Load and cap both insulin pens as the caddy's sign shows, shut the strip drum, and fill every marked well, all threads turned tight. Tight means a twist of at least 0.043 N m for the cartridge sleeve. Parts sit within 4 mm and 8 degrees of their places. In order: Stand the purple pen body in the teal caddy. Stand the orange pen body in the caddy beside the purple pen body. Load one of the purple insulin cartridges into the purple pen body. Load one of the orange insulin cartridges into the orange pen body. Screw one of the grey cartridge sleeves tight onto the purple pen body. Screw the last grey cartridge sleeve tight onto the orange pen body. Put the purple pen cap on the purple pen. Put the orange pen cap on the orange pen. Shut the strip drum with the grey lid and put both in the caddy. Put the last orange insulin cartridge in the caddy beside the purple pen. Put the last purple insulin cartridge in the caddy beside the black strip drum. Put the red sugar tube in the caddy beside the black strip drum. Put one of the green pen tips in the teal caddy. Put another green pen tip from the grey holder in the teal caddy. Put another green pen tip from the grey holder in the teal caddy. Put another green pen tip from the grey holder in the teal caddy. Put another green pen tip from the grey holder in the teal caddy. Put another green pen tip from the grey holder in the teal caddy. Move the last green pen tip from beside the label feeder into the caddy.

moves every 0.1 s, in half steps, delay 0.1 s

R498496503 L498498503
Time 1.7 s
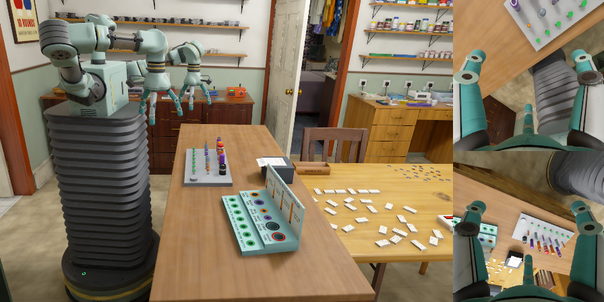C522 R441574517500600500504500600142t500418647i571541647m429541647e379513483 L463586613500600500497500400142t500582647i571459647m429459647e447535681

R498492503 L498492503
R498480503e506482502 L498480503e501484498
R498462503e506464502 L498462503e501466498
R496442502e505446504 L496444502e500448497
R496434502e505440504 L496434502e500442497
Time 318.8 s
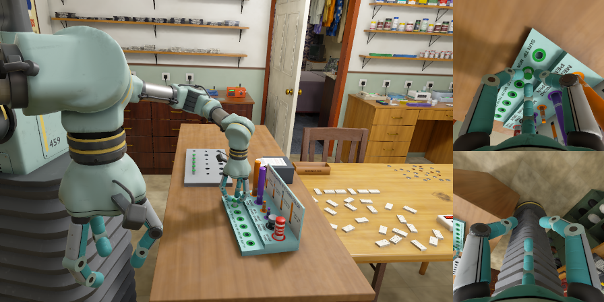C522 R464571330500600500401500485042t500471647i526515647m475515646e407510289 L512631481499600499530501595022t500519646i516491646m484490646e469559536

L486396524
L478404544
L469422562500498500500
L458448584
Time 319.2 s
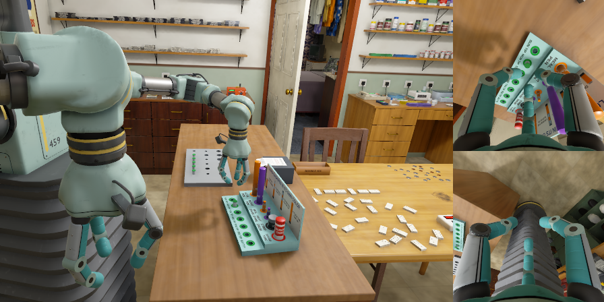C522 R464571330500600500401500485042t500471647i526515647m475515646e407510289 L510616484499600499530501595026t500521646i518489646m482490646e467552540

L452470602500496500500
L446492616
L443508620500496500500
L441516622
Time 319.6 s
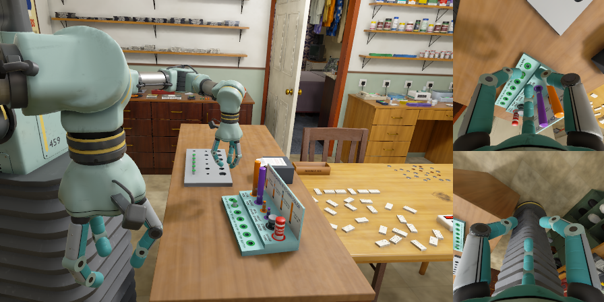C522 R464571331500600500401500485042t500471647i526515647m475515646e407510289 L502609503499600499528501596027t500521646i519489646m481489646e450547555

L440518624500496500500
L441520622
L443520623503496500500
L441522622503496500500
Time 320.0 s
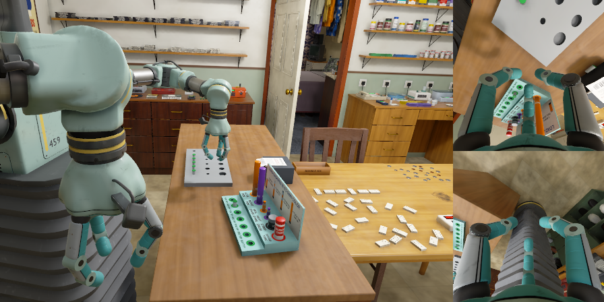C522 R464571331500600500401500485042t500471647i526515647m475515646e407510289 L492613524500600499527501596027t500521646i519489646m481490646e432544564

L443522623
L441522622500496500500
L441520622500496500500
L441520622501496498500
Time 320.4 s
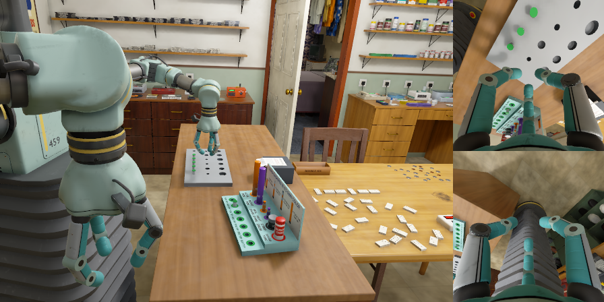C522 R464571331500600500401500485042t500471647i526515647m475515646e407510289 L484617543500600499525501597027t500521646i519489646m481490646e420541568

L443524620501496498500e439486510
L444532616
L448540607501496498500
L456546590
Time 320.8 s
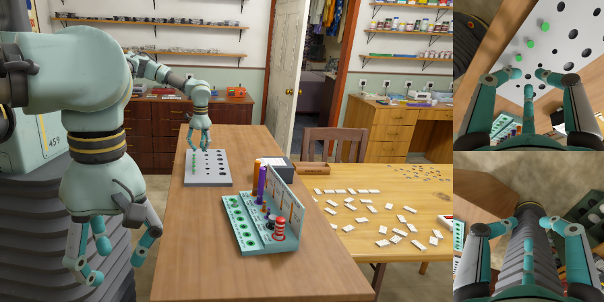C522 R464571331500600500401500485042t500471647i526515647m475515646e407510289 L474621564500600499522501597027t500521646i519489646m481490646e408538569

L464544574
L475540551
L483532535
L489520517
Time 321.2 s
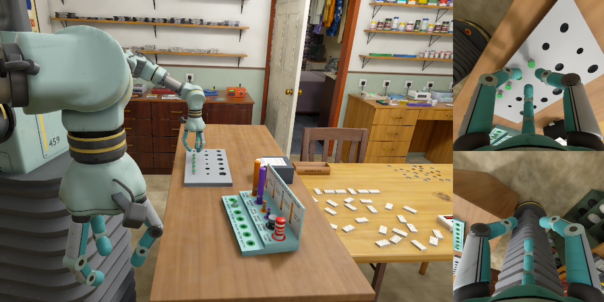C522 R464571331500600500401500485042t500471647i526515647m475515646e407510289 L467630579501600500521500598027t500521646i519489646m481490646e406538569

hold
hold
hold
hold
hold
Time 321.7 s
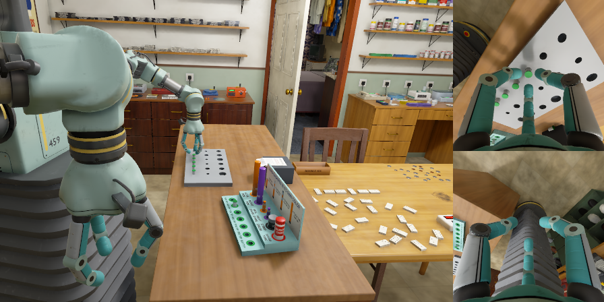C522 R464571331500600500401500485042t500471647i526515647m475515646e407510289 L467632580501600500521500598027t500521646i519489646m481490646e406538569

L498496496
hold
hold
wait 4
L500506497
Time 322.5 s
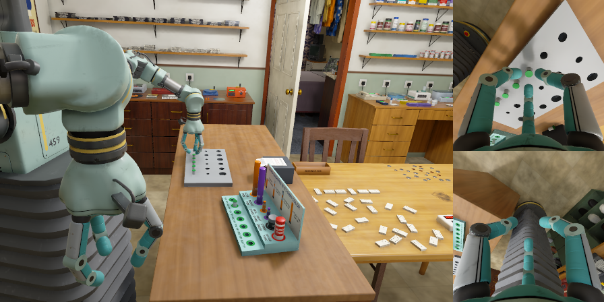C522 R464571331500600500401500485042t500471647i526515647m475515646e407510289 L467632580501600500521500598027t500521646i519489646m481490646e406538569

L501514498500498503500
L501520498
L500520500t500497500i497502500m503501500
L497520500t500490500i491505500m509505500
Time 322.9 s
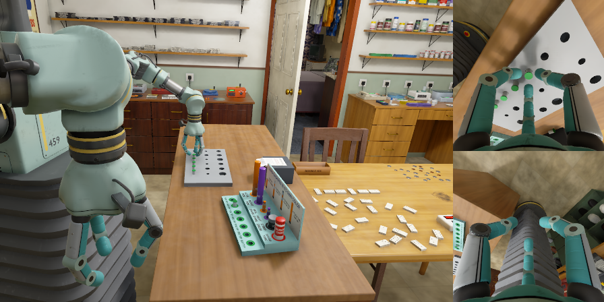C522 R464571331500600500401500485042t500471647i526515647m475515646e407510289 L467635580499600500520500598026t500521646i518489646m482490646e408539569

L497518498t500498500i496502499m504502499
L497512498t500499500i498501500m501501500
Lt500500501i500501500m501500500
Lt500495499i495503499m505503499
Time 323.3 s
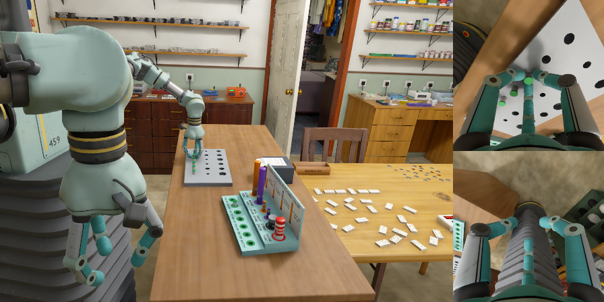C522 R464571331500600500401500485042t500471647i526515647m475515646e407510289 L467638580499600500520500598016t500517646i514492646m486492646e410540569

Lt500493497i491505496m509505496
Lt500494497
Lt500495498
hold
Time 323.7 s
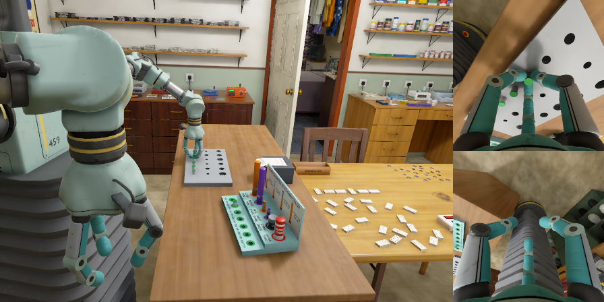C522 R464571331500600500401500485042t500471647i526515647m475515646e407510289 L467638580499600500520500598009t500513645i511494645m489494645e410540569

L497494500
L497482500
L498464499
L499442494
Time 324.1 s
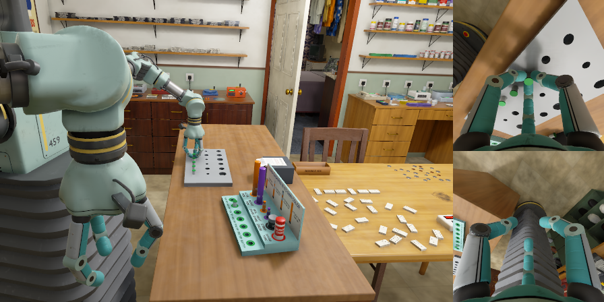C522 R464571331500600500401500485042t500471647i526515647m475515646e407510289 L467636580499600500520500598009t500513646i511494645m489494645e409539569

L502424488500502500500
L507410475
L515404461500504500500e479492501
L524414440500506500500
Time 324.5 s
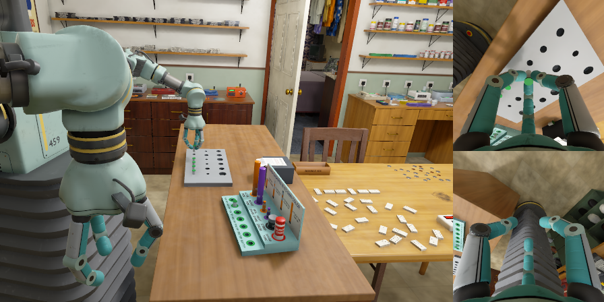C522 R464571331500600500401500485042t500471647i526515647m475515646e407510289 L468623577499600500521500598009t500513646i511494645m489494645e404536569

L533428424500508500500
L540450401500510500500
L546466388500510500500
L549478381498510499500
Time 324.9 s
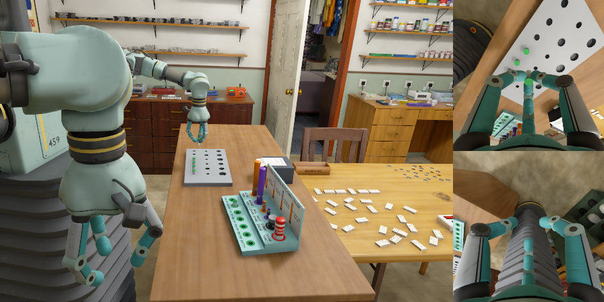C522 R464571331500600500401500485042t500471647i526515647m475515646e407510289 L474613564499600500526500597009t500513646i511494645m489494645e405536569

L550484376498510499500
L550488376498512499500
L550488376500512500500
L551488377500512500500
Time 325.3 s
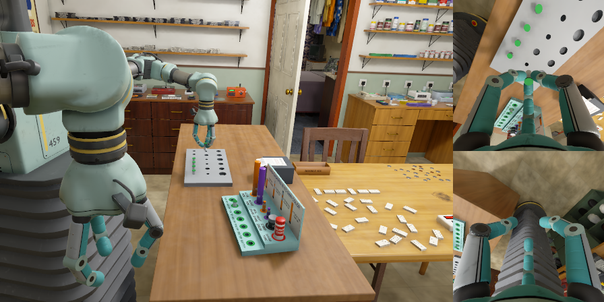C522 R464571331500600500401500485042t500471647i526515647m475515646e407510289 L484611541500600500533500594009t500513646i511494645m489494645e420541568

L551488377500510500500
L553488376498510499500
L550488376498512499500
L550486376498512499500e613518444
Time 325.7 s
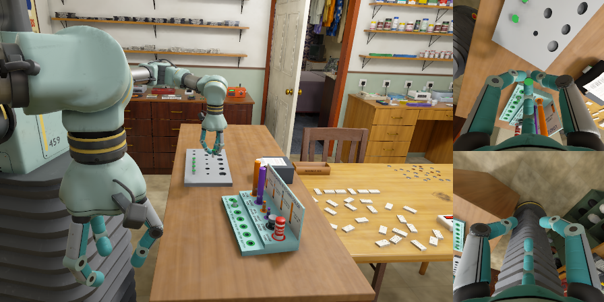C522 R464571331500600500401500485042t500471647i526515647m475515646e407510289 L492609522500600500538500593009t500513646i511494645m489494645e433545564

L550488376500512500500
L551488377500510500500
L551492377500510500500
L551494377500512500500
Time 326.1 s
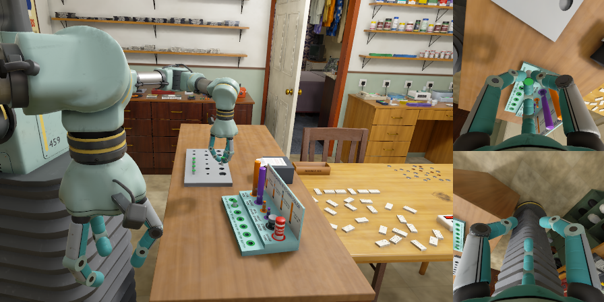C522 R464571331500600500401500485042t500471647i526515647m475515646e407510289 L503608498500600500545500589009t500513646i511494645m489494645e456548551

L549502381500512500500
L544516390498510499500
L539536403498508499500
L530560424498506499500
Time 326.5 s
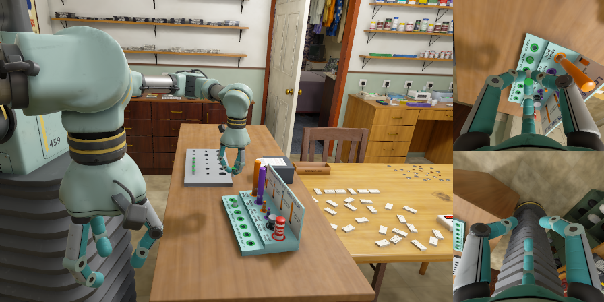C522 R464571330500600500401500485042t500471647i526515647m475515646e407510289 L511610478499600500550500586009t500513646i511494645m489494645e470552536

L522578443500506500500
L513588464
L506586482
L501572493
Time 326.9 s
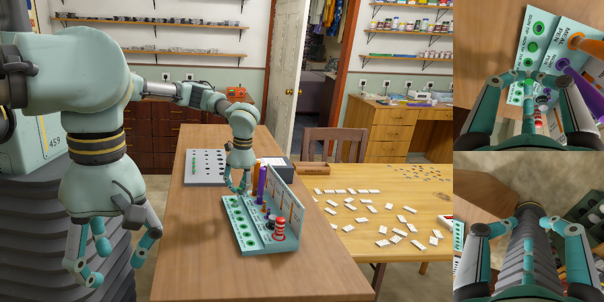C522 R464571330500600500401500485042t500471647i526515647m475515646e407510289 L514625470499600500553500585009t500513646i511494645m489494645e475560528

L498554499
L497530500
Li494504497m506504497
L499500502
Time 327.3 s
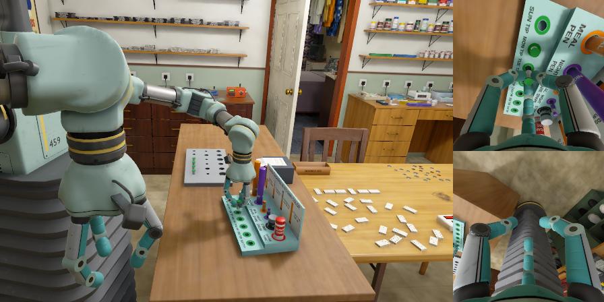C522 R464571330500600500401500485042t500471647i526515647m475515646e407510289 L514632470499600500553500585009t500513646i511494645m489494645e474564527

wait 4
L498498503
hold
hold
L498498503
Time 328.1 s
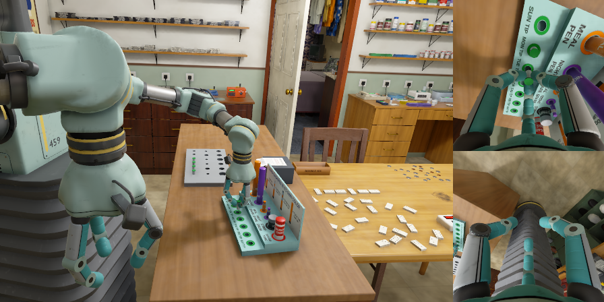C522 R464571330500600500401500485042t500471647i526515647m475515646e407510289 L514632470499600500553500585009t500513646i511494645m489494645e474564527

hold
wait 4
L497500500
L496504499501500498500
L494508498
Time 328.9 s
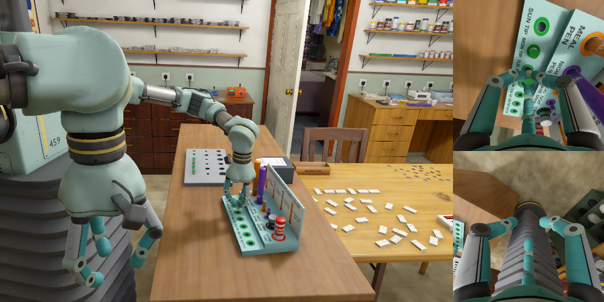C522 R464571330500600500401500485042t500471647i526515647m475515646e407510289 L514632471499600500553500585009t500513646i511494645m489494645e474564528

L494510498
L496510499501500498500
L497512500
L497512500
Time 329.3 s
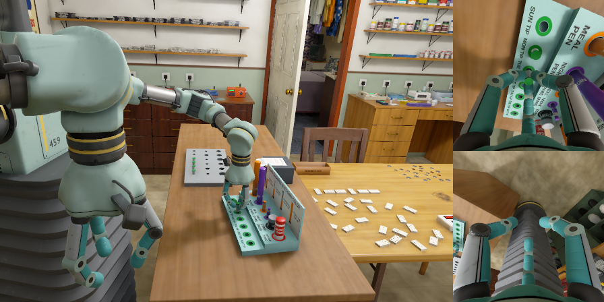C522 R464571330500600500401500485042t500471647i526515647m475515646e407510289 L514634470500600501553499585009t500513646i511494645m489494645e474566527

L499512502
L499512502
L499512502
L497508500
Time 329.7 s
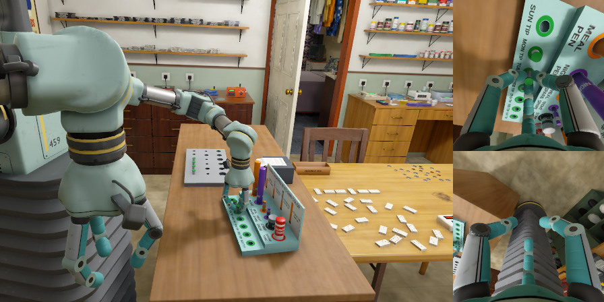C522 R464571330500600500401500485042t500471647i526515647m475515646e407510289 L514637470500600501553499585009t500513646i511494645m489494645e473567527

hold
hold
hold
L497498500500502500500t500497498i496503498m504502498
Lt500499500i499501500m501501500
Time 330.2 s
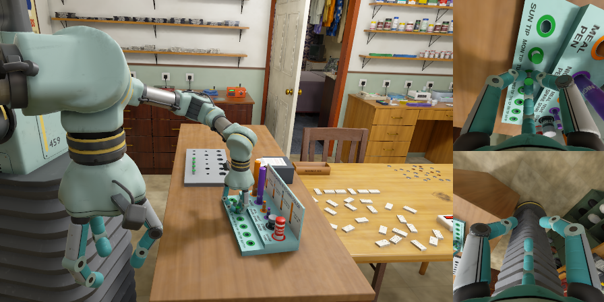C522 R464571330500600500401500485042t500471647i526515647m475515646e407510289 L514638470500600501553499585009t500513646i511494645m489494645e473568527

Lt500501500i501499500m499499500
L499498502500502500500t500502500i502499500m498499500
L499494502t500504500i503498500m497498500
L499488502
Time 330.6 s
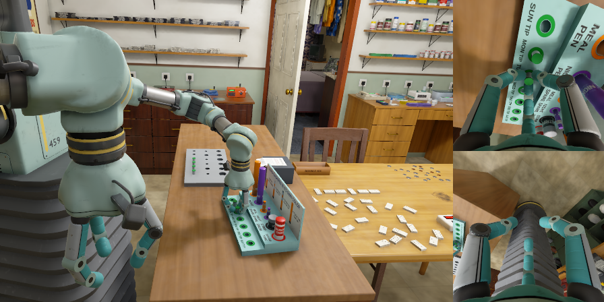C522 R464571330500600500401500485042t500471647i526515647m475515646e407510289 L514638470500600501554499584014t500516646i513493646m487493646e473567526

L499474502i503498500m497498500
L497460500t500502500
L497440500i502498500m498499500
L496420502t500503500i504498501m496498501
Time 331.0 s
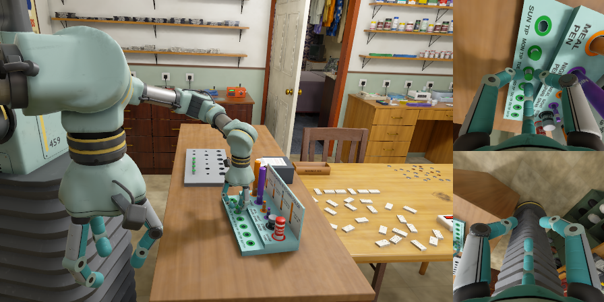C522 R464571330500600500401500485042t500471647i526515647m475515646e407510289 L514632470500600501554499584020t500519646i516491646m484491646e474564527

L493402512500498500500i503498501m497498501
L487394526
L477404545500496500500t500501500
L467422564500494500500
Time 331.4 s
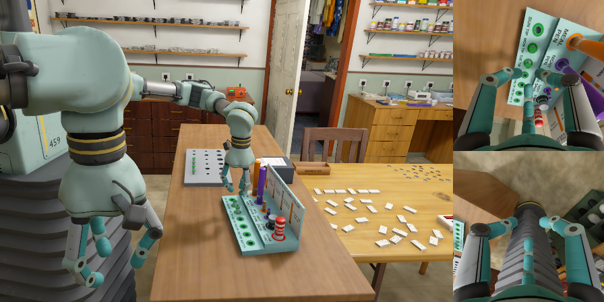C522 R464571330500600500401500485042t500471647i526515647m475515646e407510289 L512616473501600501553499585026t500521646i518490647m482489646e473555532

L457448586500490500500
L451470604499488502500
L445492617499488502500
L441506622499488502500
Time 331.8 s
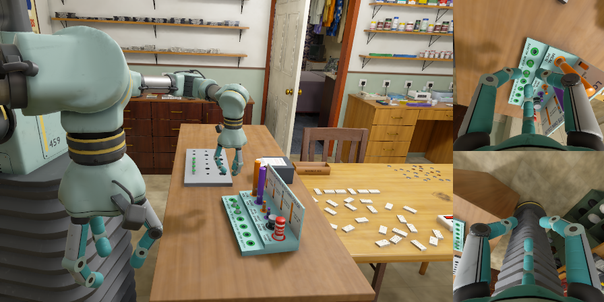C522 R464571330500600500401500485042t500471647i526515647m475515646e407510289 L505609490501600501548499588026t500521646i518490647m482489646e462550546

L440514624500488500500
L440518624500488500500
L441520622500488500500
L441520622500488500500
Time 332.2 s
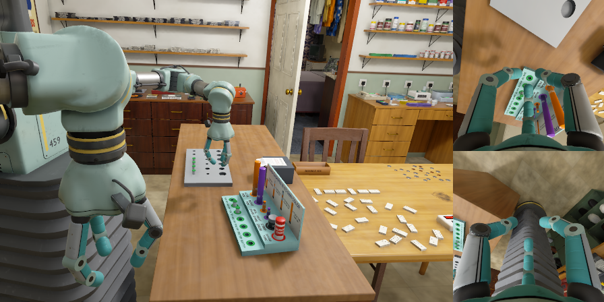C522 R464571331500600500401500485042t500471647i526515647m475515646e407510289 L495612511500600500541500591026t500521646i518490647m482489646e443548559

L441520622500486500500
L440522624500486500500
L440522624500486500500
L441522622500488500500
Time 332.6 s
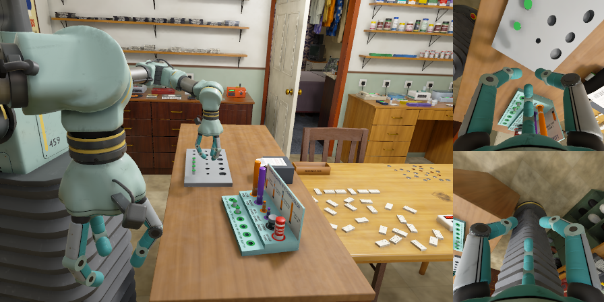C522 R464571331500600500401500485042t500471647i526515647m475515646e407510289 L486616530500600500535500594026t500521646i518490647m482489646e429545565

L441522622500488500500
L443526620500488500500
L444534616500488500500e443478508
L448542607500488500500e455488505
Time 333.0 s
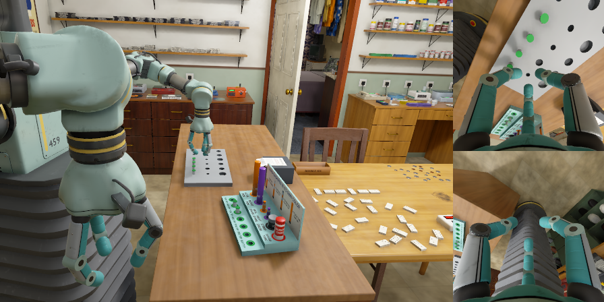C522 R464571331500600500401500485042t500471647i526515647m475515646e407510289 L476621554500600500527500596026t500521646i518490647m482489646e411537569

L456546590500490500500e472498503
L464544574501492498500
L475540551
L481534533
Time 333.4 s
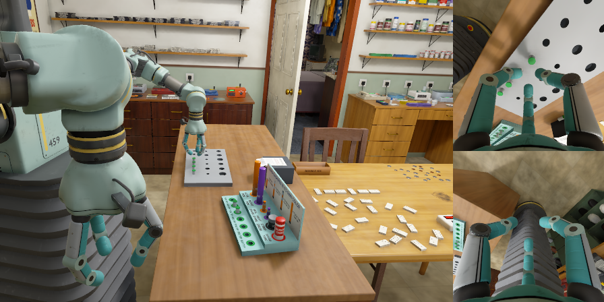C522 R464571331500600500401500485042t500471647i526515647m475515646e407509289 L469630568501600500522500598027t500521646i518489647m482489646e407537569

L490520515500498500500
hold
L497498500
hold
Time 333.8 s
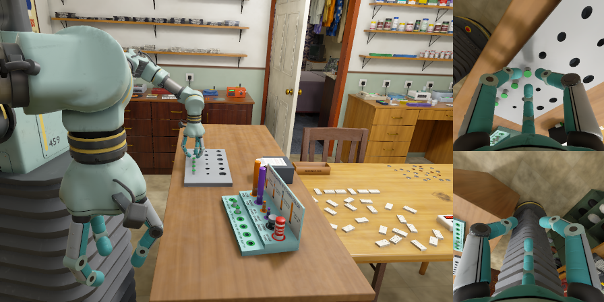C522 R464571331500600500401500485042t500471647i526515647m475515646e407510289 L468633570500600500521500598027t500521646i518489647m482489646e407537569

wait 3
L498498496
hold
hold
L497496498
hold
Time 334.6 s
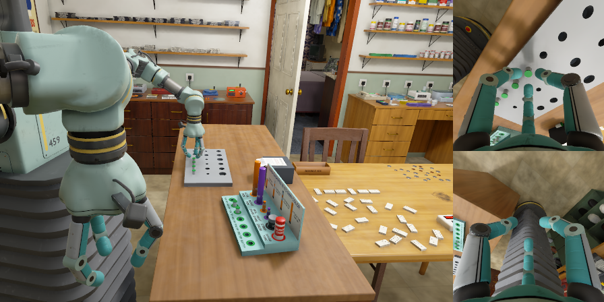C522 R464571331500600500401500485042t500471647i526515647m475515646e407510289 L468633570500600500521500598027t500521646i518489647m482489646e407537569

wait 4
L498504499502500501500
L497512500
L497518500
L497520500t500497500i496502500m503502500
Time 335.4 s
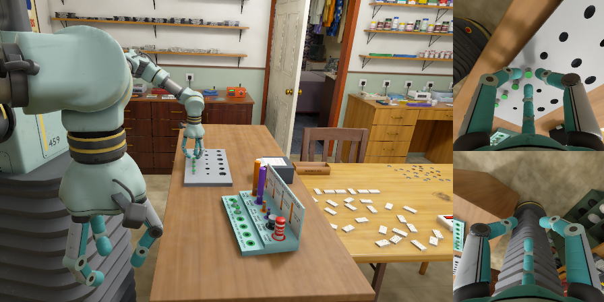C522 R464571331500600500401500485042t500471647i526515647m475515646e407510289 L468634570500600500521500598027t500521646i518489647m482489646e408538569

L498520499t500490500m509505500
L498518499i495503500m504503500
L498512499t500496500i495503500m505503500
Lt500498500i495503500m503502500
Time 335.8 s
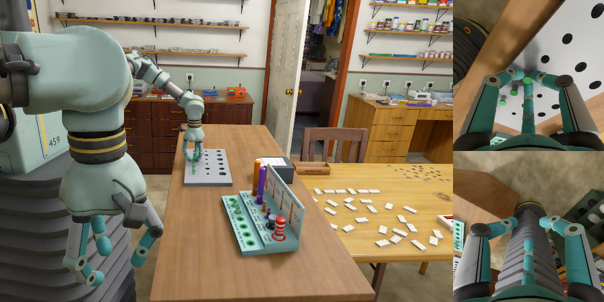C522 R464571331500600500401500485042t500471647i526515647m475515646e407510289 L468638570500600500521500598013t500513646i514492647m487493647e410539569

Li498501499m503501499
Lt500495498i495503497m506503497
Lt500494497i492504495m508504495
Lt500494497
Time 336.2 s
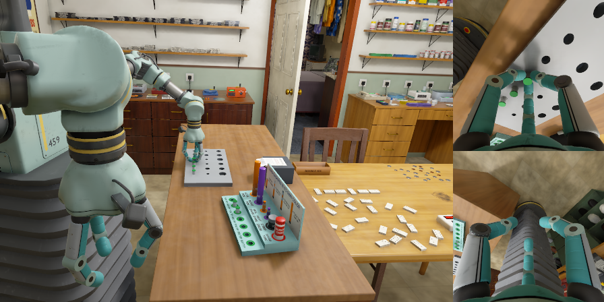C522 R464571331500600500401500485042t500471647i526515647m475515646e407510289 L468638570500600500521500598010t500512646i512493646m489494646e410539569

hold
L498494499
L498482499
L498464499
L499442494
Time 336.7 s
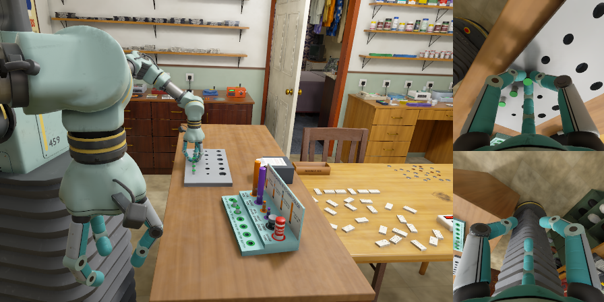C522 R464571331500600500401500485042t500471647i526515647m475515646e407510289 L468638570500600500521500598009t500511646i512494646m489494646e410538569

L502424488
L507410475500502500500
L514404463500504500500
L524414440500506500500
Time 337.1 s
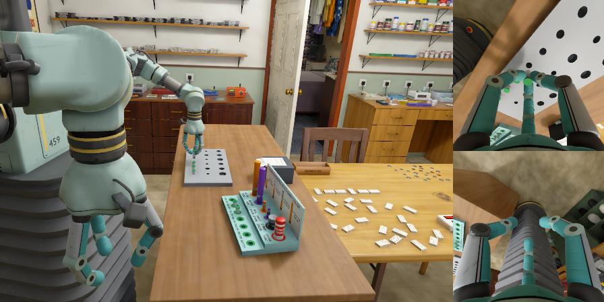C522 R464571331500600500401500485042t500471647i526515647m475515646e407510289 L468627568500600500521500598009t500511646i512494646m489494646e406535569

L531428422500508500500
L540450401500508500500
L547466389500510500500
L550478382500510500500
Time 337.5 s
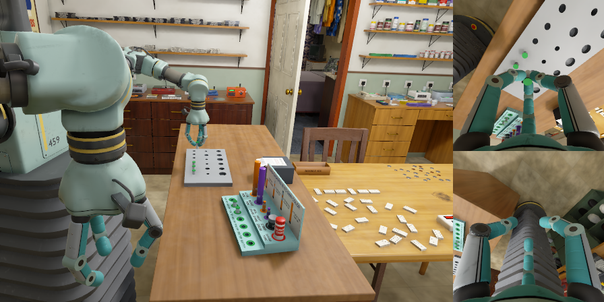C522 R464571331500600500401500485042t500471647i526515647m475515646e407509289 L474614556500600500525500597009t500511646i512494646m489494646e407535569

L551484377500512500500
L551486377500512500500
L550488376500512500500
L551488377500510500500
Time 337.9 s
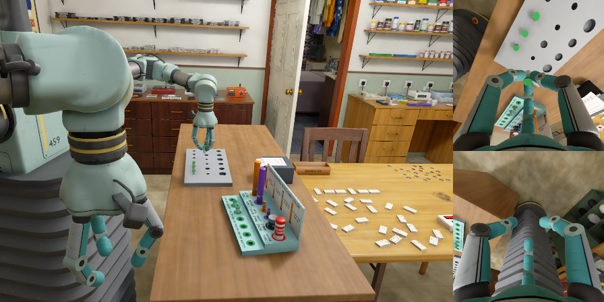C522 R464571331500600500401500485042t500471647i526515647m475515646e407509289 L483611536500600501532499595009t500511646i512494646m489494646e421541567

L551488377498510499500e610538457
L551488377498512499500e611532450
L551488377498512499500e615526438
L550488376500512500500e613526432
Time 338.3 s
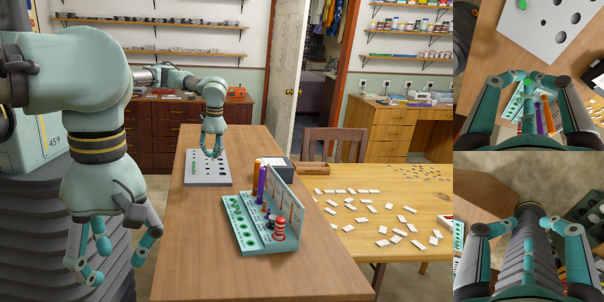C522 R464571331500600500401500485042t500471647i526515647m475515646e407510289 L492609515500600500538500593009t500511646i512494646m489494646e439547561

L551490377500510500500e612522423
L551490377500512500500i493503497m507503497
L551494377500512500500
L551496377498512499500
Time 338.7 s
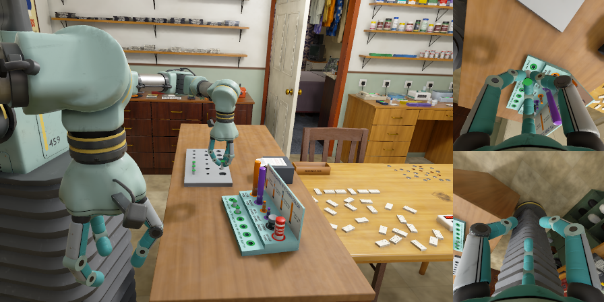C522 R464571331500600500401500485042t500471647i526515647m475515646e407510289 L503608491500600501545500589009t500511646i512493646m489494646e462552545

L549502381498510499500
L546518391498510499500
L540534404500508500500
L531560425500506500500
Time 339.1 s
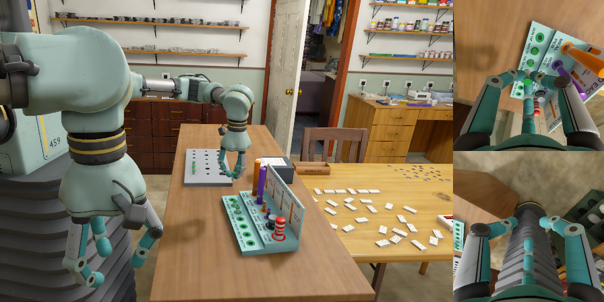C522 R464571330500600500401500485042t500471647i526515647m475515646e407510289 L512609470500600500551500586009t500511646i512493646m489494646e476555528

L522578443500506500500
L512588466
L506584482
L501572496
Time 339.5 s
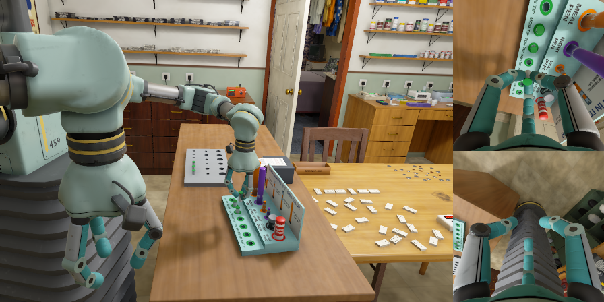C522 R464571330500600500401500485042t500471647i526515647m475515646e407510289 L516623461499600501553500585009t500511646i512493646m489494646e479563520

L500554500
L499532502
hold
hold
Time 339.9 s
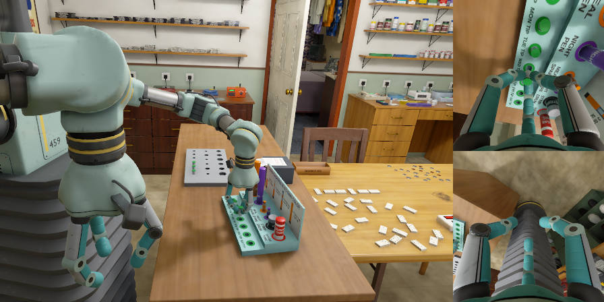C522 R464571330500600500401500485042t500471647i526515647m475515646e407510289 L516632460499600500553500585009t500511646i512493646m489494646e478568519

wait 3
L498496503
L498496506
hold
L498498503
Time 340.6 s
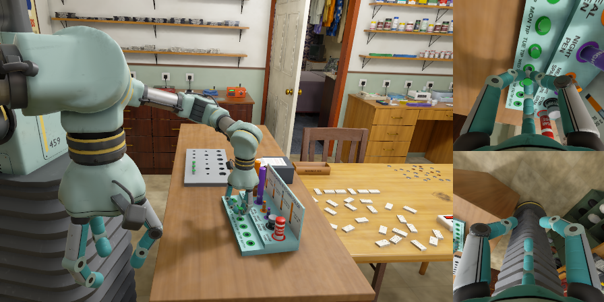C522 R464571330500600500401500485042t500471647i526515647m475515646e407510289 L516632460500600500553500585009t500511646i512493646m489494646e478568519

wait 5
L499500502
L500504503497500500500
L500508503496500502500
L500510503
